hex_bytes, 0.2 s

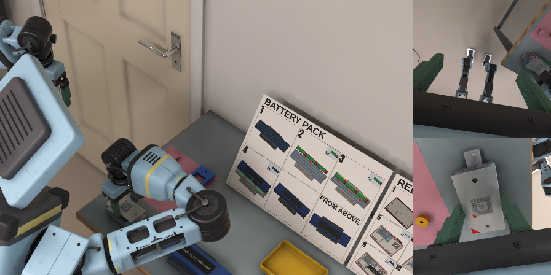R -199 1532 1175, 0 100 0, -67 0 -74, 55. L -404 1282 1349, 0 100 0, 91 0 -42, 110. Base. Camera 2437, 1 73 68, 100 -2 0

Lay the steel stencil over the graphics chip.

7FC80B81580080080087A800800800800800800000800800800
